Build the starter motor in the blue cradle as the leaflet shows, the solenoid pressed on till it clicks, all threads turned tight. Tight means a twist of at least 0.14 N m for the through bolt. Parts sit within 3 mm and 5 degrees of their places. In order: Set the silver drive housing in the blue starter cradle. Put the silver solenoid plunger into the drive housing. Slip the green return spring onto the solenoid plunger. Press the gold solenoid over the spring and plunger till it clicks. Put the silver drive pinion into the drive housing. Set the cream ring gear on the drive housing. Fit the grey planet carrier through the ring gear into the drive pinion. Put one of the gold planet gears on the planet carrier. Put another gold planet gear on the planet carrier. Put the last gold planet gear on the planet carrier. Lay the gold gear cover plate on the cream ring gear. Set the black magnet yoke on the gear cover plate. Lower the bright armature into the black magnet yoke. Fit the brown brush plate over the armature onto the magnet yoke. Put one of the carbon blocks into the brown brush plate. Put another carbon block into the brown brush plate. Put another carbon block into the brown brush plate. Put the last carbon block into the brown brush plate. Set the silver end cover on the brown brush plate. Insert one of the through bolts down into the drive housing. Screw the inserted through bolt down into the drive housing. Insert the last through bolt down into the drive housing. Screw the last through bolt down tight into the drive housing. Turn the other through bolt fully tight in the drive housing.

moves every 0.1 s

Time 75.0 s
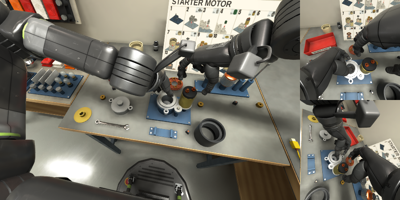C557 R529571310500600500436500577066t515506624i524587625m507587626r490540566l478539559e619533265 L514586313549587492513483402010t515462625i515418626m506456574r490460566l478461560e419533315

Lt500497500i500505500
Lt500497500i500505500
Lt500496500i500505500
Li500506500
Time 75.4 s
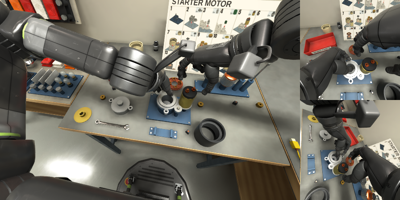C557 R529571310500600500436500577066t515506624i524587625m507587626r490540566l478539559e619533265 L514586313549587492513483402003t515458625i515424626m506456574r490460566l478461560e419533315

Li500506500
Li500506500
Li500506500
Li500506500
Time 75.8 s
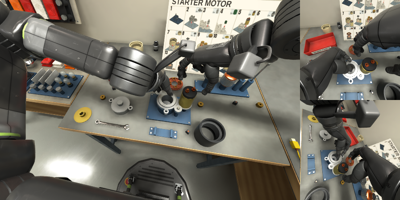C557 R529571310500600500436500577066t515506624i524587625m507587626r490540566l478539559e619533265 L514586313549587492513483402000t515457625i515431626m506456574r490460566l478461560e419533315

Li500506500
Li500506500
Li500506500
Li501507500
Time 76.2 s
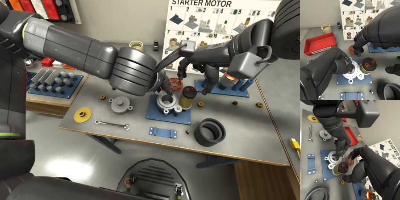C557 R529571310500600500436500577066t515506624i524587625m507587626r490540566l478539559e619533265 L514586313549587492513483402000t515457625i515438626m506456574r490460566l478461560e419533315

Li501507500
R499504499 L502502499i501507500
R499512499 L505508499i501507500
R500519500 L508512499t500499499i501508499
